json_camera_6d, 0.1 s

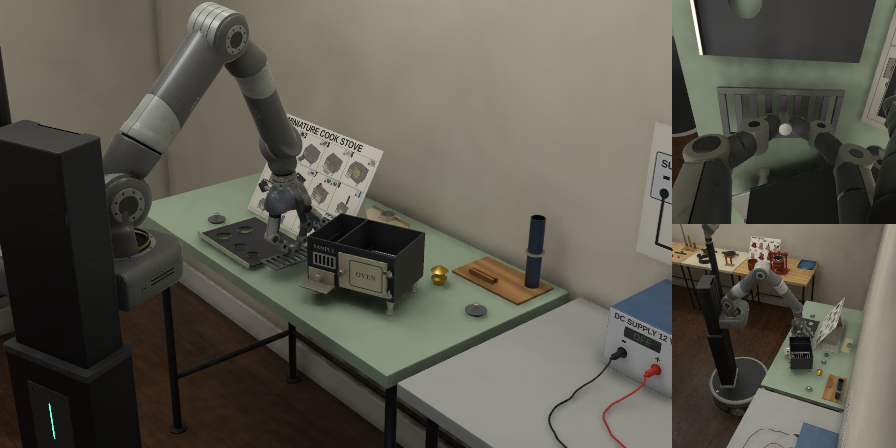R -112 54 2290, 7 88 46, 78 -34 53, 6, tips 0 -15 175, 30 106 170, 0 14 177, -30 106 170. Base. Camera 1057, 0 -91 -41
{"arm": {"position": [-0.112, 0.054, 2.290], "rotation": [-0.620, -0.327, 0.714, 0.782, -0.336, 0.525], "gripper": 0.006, "thumb": [0.000, -0.015, 0.175], "index": [0.030, 0.106, 0.170], "middle": [0.000, 0.014, 0.177], "ring": [-0.030, 0.106, 0.170]}, "base": [0.000, 0.000, 0.000]}

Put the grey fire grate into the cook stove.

{"arm": {"position": [-0.113, 0.041, 2.284], "rotation": [-0.619, -0.327, 0.714, 0.783, -0.333, 0.526], "gripper": 0.000, "thumb": [0.000, 0.009, 0.162], "index": [0.030, 0.098, 0.175], "middle": [0.000, -0.023, 0.155], "ring": [-0.030, 0.098, 0.175]}, "base": [0.000, 0.000, 0.000]}
